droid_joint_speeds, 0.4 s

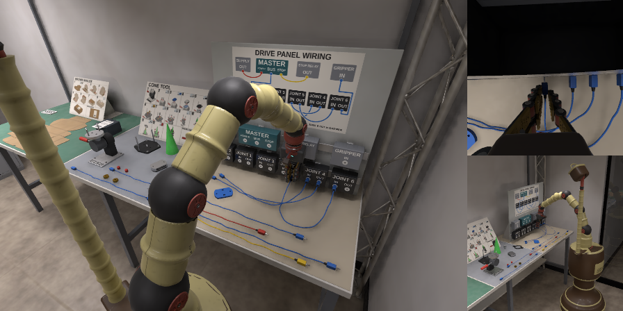R joints -5 24 18 82 3 45 -11, 724 67 81, 18 5 -98, 25 -97 0, 13. Torso joints 103. Base. Camera -60 -323 736, 62 58 -54, 67 -74 -3

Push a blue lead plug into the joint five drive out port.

[-0.01, 0.09, -0.03, -0.12, 0.00, 0.02, 0.00, 1.00, 0.000, -0.001, 0.000, -0.001]
